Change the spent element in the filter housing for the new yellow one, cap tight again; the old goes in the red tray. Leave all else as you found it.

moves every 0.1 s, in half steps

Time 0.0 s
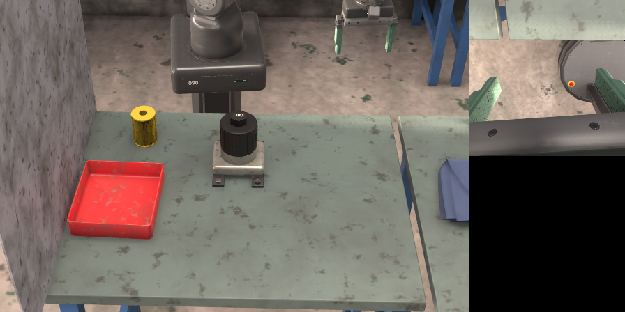C540 R574756646500600500400500494110e515647698

R498498501
R493498496500506500500
R484496489500514500500
R468490479500530500500
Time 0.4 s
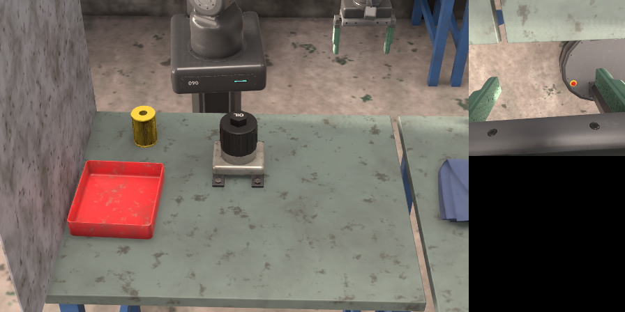C540 R572755645500600500400500501110e515647698

R453484466500550500500
R438480452500566500500
R427480443500578500500
R421478439500584500500
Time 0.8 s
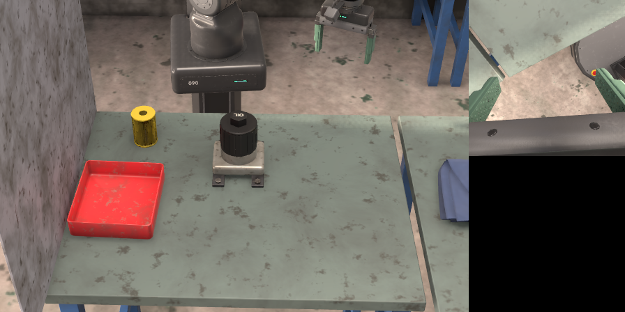C540 R558751634500600501414500551110e509646696

R419478439500586500500
R421480439500586500500
R419484439498586501500
R419486439498586501500
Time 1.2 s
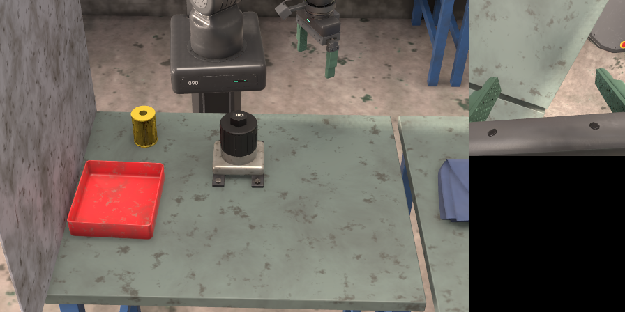C540 R541747621500600500462500593110e503645693

R419490439499586502500
R419494439500586500500
R420498437500586500500
R421502439499586502500
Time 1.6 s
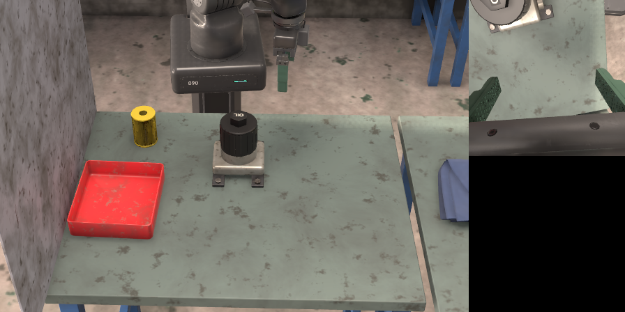C540 R524746607501600501526499596110e500646687

R421506439499586502500
R426506444499580502500
R435508451498570501500
R447508460498558501500
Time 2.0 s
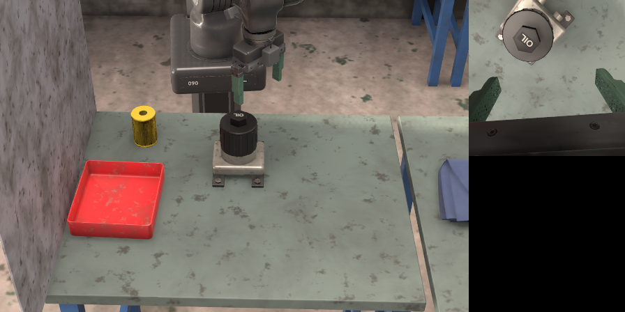C540 R509748596500600500574500567110e498648679

R459506468500548500500
R471506478500534500500
R481504486499520502500
R489500495499510502500
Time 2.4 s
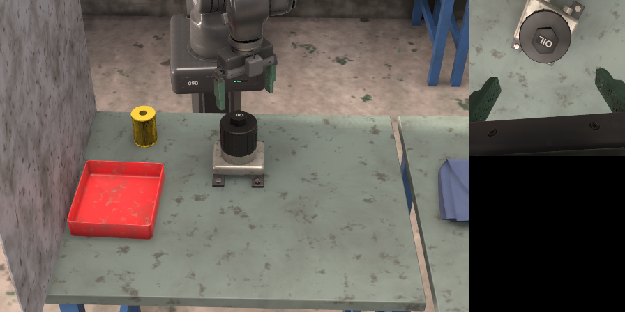C540 R503749591500600501587500549110e497650674

hold
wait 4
R499498504
hold
R499498504
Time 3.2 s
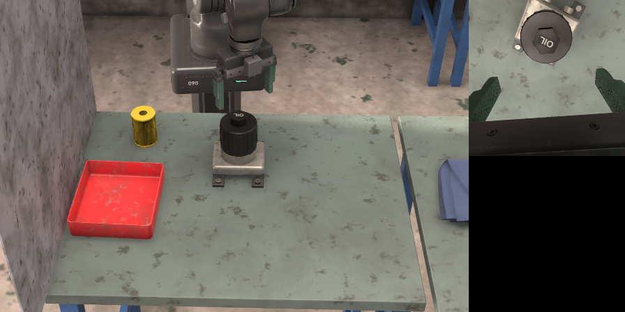C540 R503749591500600500588500548110e496650674

hold
hold
R495512509
R491530516
R487552525498502499500
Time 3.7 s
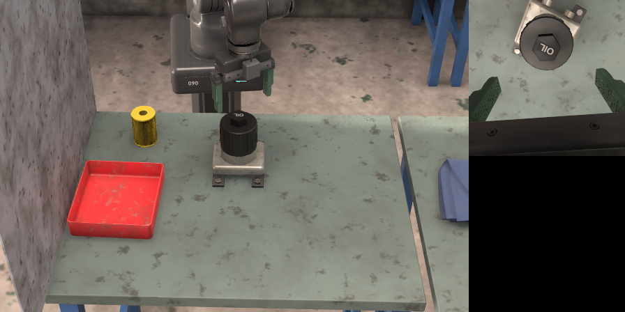C540 R502754593500600500588500548110e496650674

R485570533
R486578527
R491578516
R496574507
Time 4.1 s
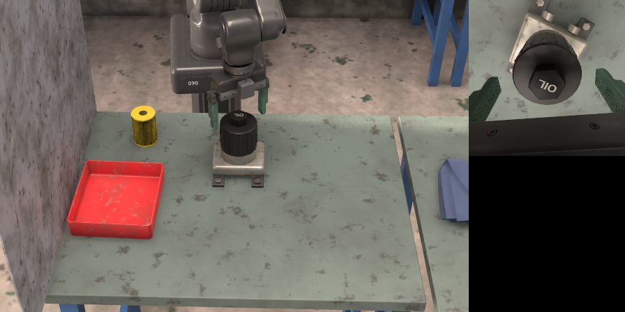C540 R499771598500600500588500547110e497652670

R499568502
R499546502
R499524502500500500463
R499510502
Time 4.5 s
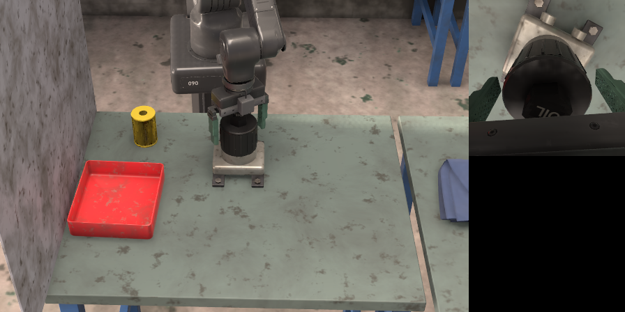C540 R499780598500600500588500547110e499655663

R499506502
hold
R499500502
hold
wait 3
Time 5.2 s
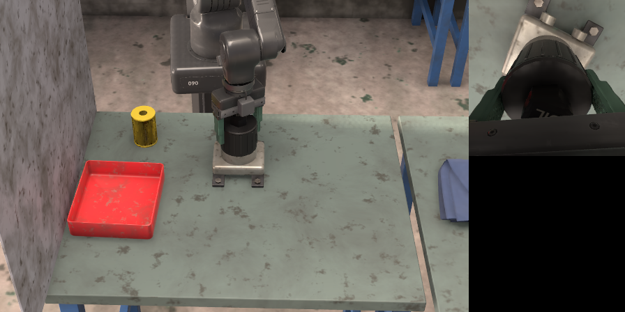C540 R499780598500600500588500547083e499656663

R499500502500452500500
R499498502500402500500
R499498502500380500500
R499498502500378500500
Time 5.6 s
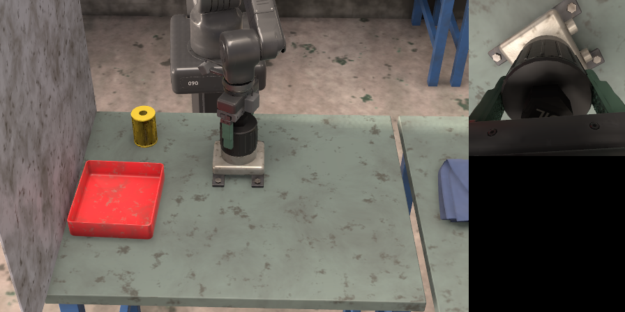C540 R499780598500600500538500592083e499655663

R499498502500378500500
R499498502500380500500
R499498502500380500500
R499496504500380500500
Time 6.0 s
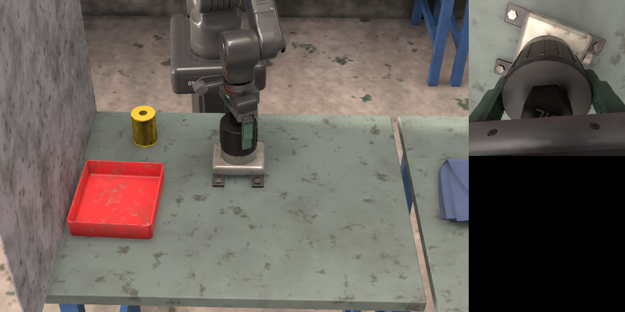C540 R499780598500600500451500587083e499655663

R499496504500380500500
R499496504500380500500
R499496504500380500500
R499496504500380500500
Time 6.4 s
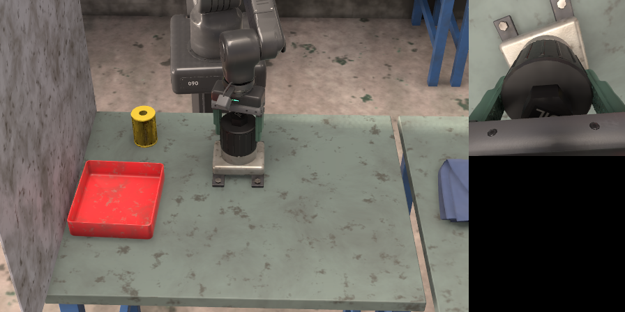C540 R499780598500600500401500516083e499655663

R499496504500380500500
R499496504500380500500
R499494504500380500500
R499494504500380500500
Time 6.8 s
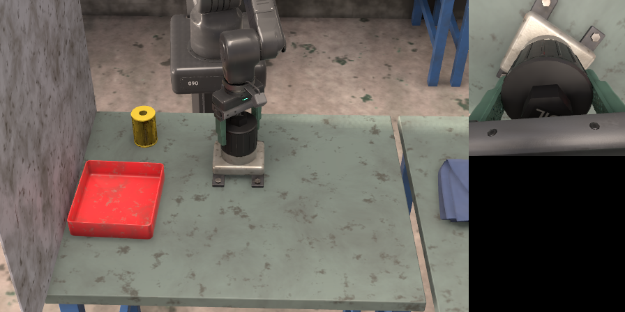C540 R500780598500600500425500433083e499655663

R499494504500380500500
R497494503500380500500
R497494503500380500500
R497494503498380499500
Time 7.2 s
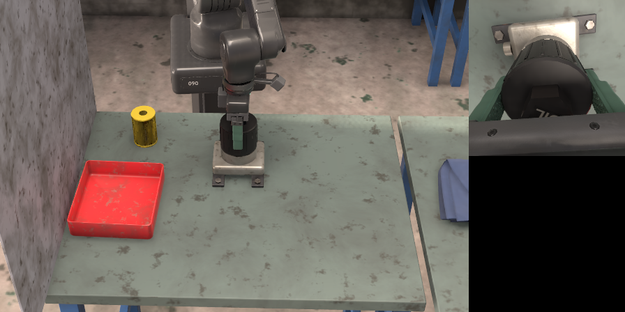C540 R500780598500600500505500400083e499655663

R497494503498378499500
R497494503498378499500
R498492501498380499500
R498492501498380499500
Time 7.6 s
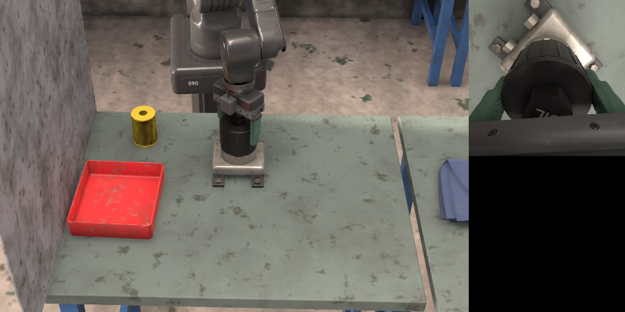C540 R500780598500600500582500442083e499655663

R498492501498380499500
R498492501500388500500
R498492501500430500500
R499492502500474500500
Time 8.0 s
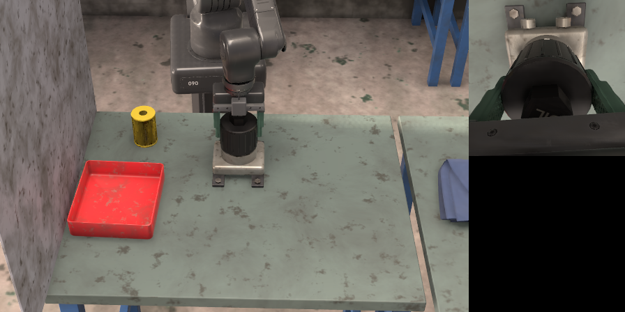C540 R499780598500600500600500503083e499655663

hold
hold
R499492502500500500514
hold
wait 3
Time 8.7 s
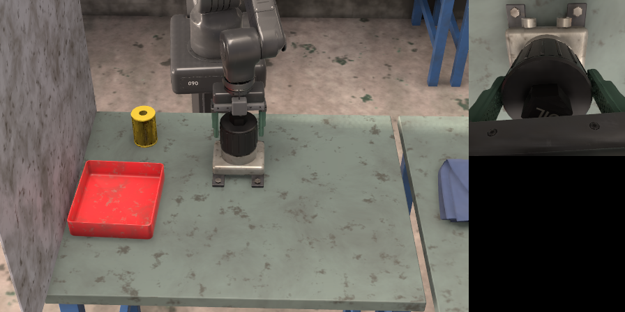C540 R500779598500600500600500504097e499655664

hold
R498502501500508500500
R498502501500550500500
R499500502500596500500
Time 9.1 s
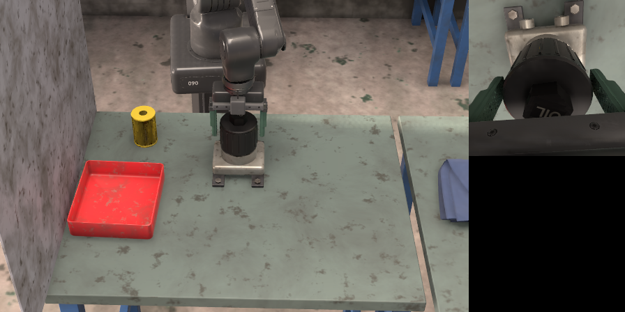C540 R499779598500600500599500489097e499655664

R501498502500616500500
R499500502500618500500
R499500502498620499500
R499500502498620499500
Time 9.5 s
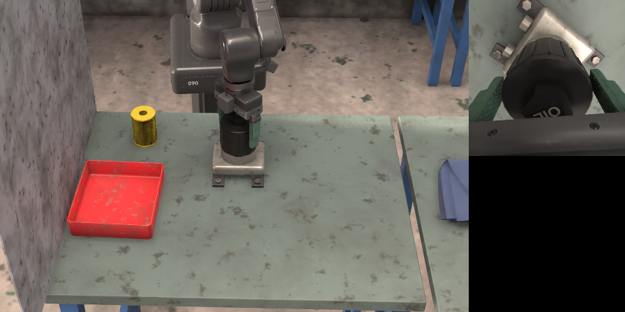C540 R499779598500600500555500416097e499655663

R499498504500620500500
R499498502501620498500
R499500502500620500500
R499500502500620500500
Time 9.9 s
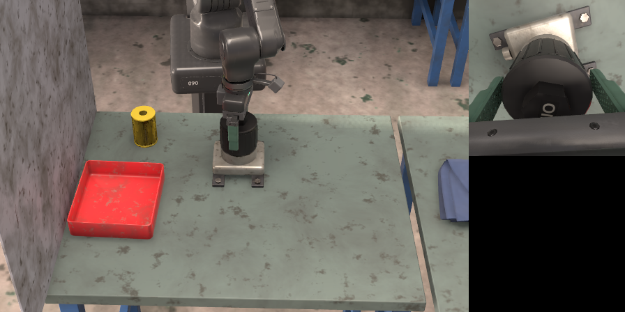C540 R499779598500600500469500405097e499655664

R499500502500618500500
R499498502500618500500
R499498502501620498500
R499500502501620498500
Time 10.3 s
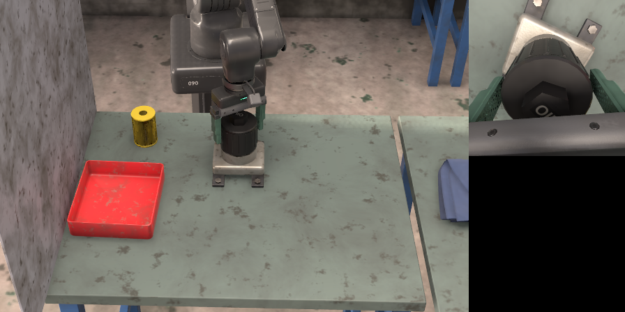C540 R499779598500600500407500464097e499655663

R499500502500620500500
R499500502500620500500
R499498502500620500500
R499498502500620500500
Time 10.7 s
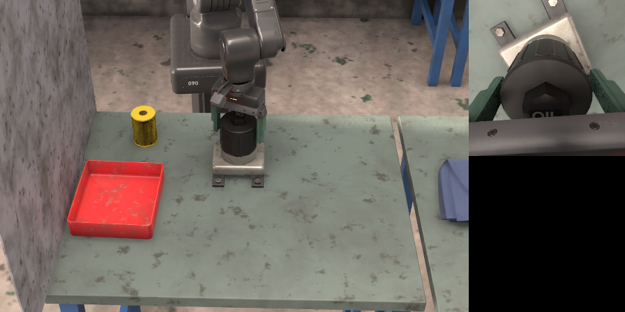C540 R499780598500600500414500551097e499655663

R499500502500620500500
R499500502500610500476
R499500502500570500500
hold
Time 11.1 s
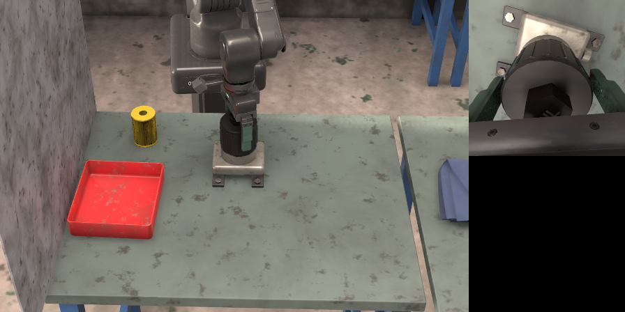C540 R499780598500600500471500596097e499655663

hold
hold
hold
R499498502500492500500
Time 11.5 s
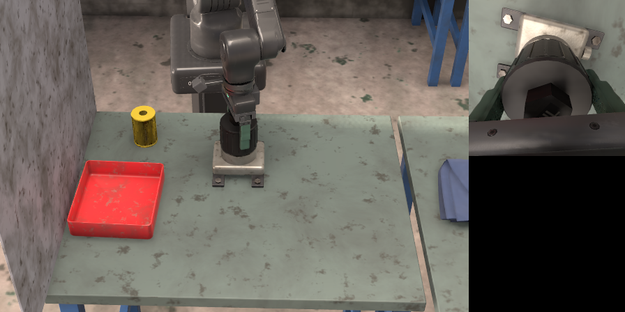C540 R499780598500600500472500596084e499655663

R499498502500452500500
R499496502500406500500
R499496502500384500500
R499496502500380500500
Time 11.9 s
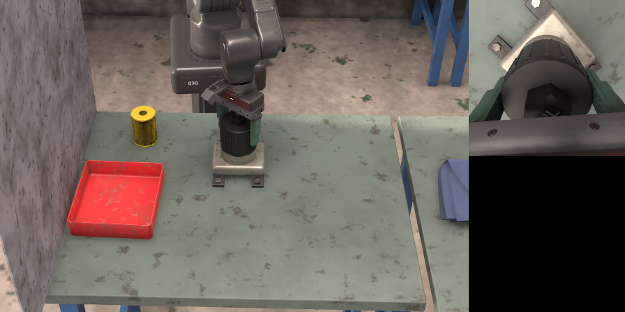C540 R499780598500600500417500556084e499655663

R499496502500380500500
R499496504500380500500
R499494504500380500500
R499494504500382500500
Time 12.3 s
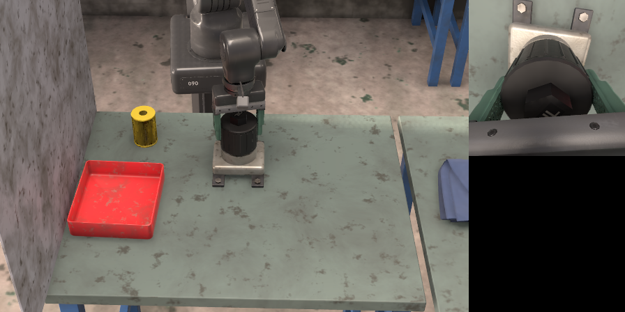C540 R500780598500600500404500471084e499655663

R499494504500382500500
R499494504500380500500
R499494504500380500500
R499494504500380500500
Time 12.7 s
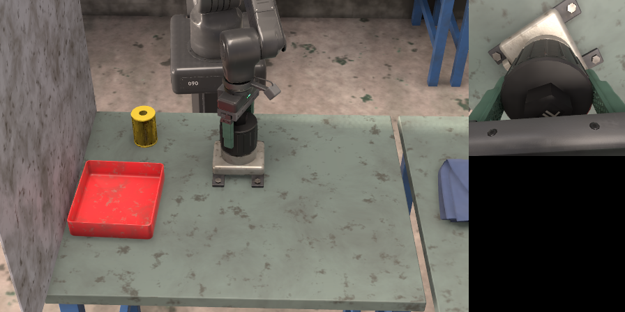C540 R500780598500600500463500407084e499655663

R499492504500380500500
R499492502500380500500
R499492502500380500500
R499492502500380500500
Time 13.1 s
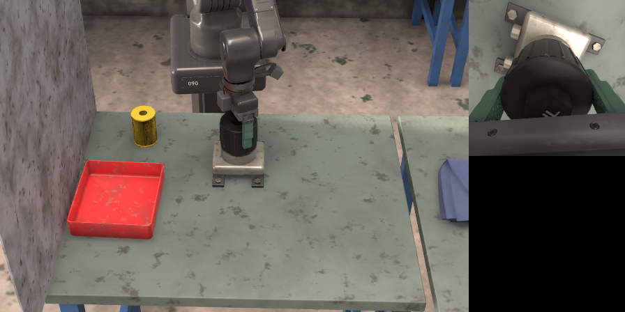C540 R500780598500600500549500413084e499655663

R499492502500380500500
R499492502500380500500
R499490502500380500500
R499490502500390500500
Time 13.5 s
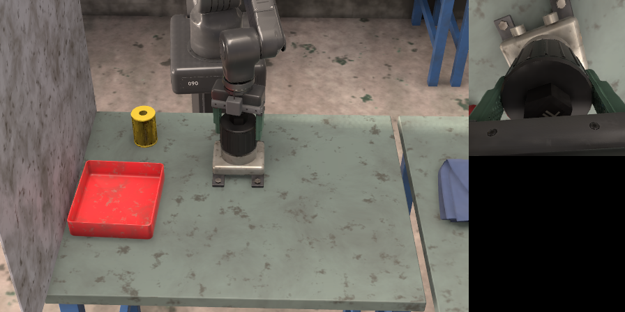C540 R500779598500600500599500483084e499655664

R499490502500430500500
hold
R499490502500496500500
hold
R499490502500500500513
hold
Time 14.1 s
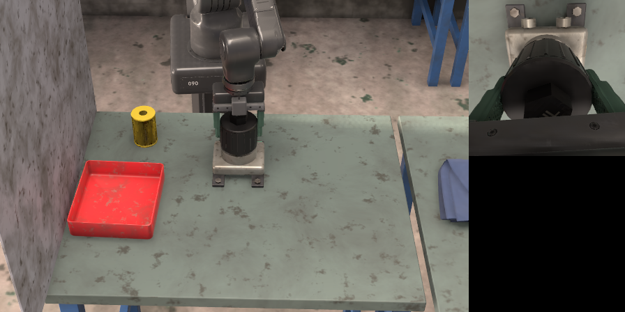C540 R500779598500600500600500504084e499655664

hold
hold
hold
hold
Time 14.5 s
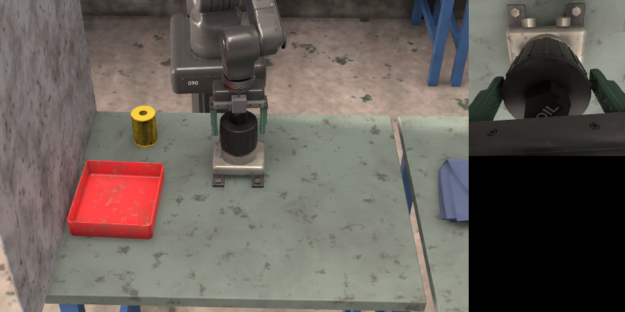C540 R500778598500600500600500504097e499655664

R499502502500508500500
R499502502500550500500
R499500502500594500500
R499500502500614500500
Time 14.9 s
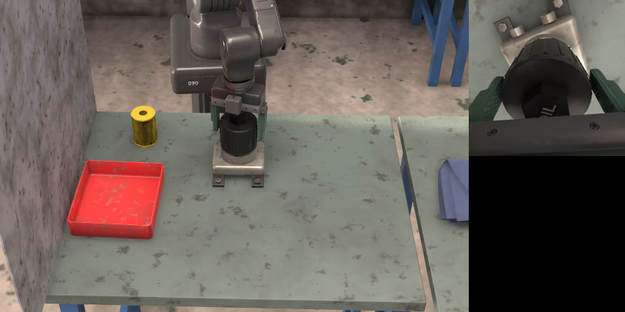C540 R500779598500600500591500458097e499655664

R499498504500620500500
R499500504500620500500
R499500502500620500500
R499500502500620500500
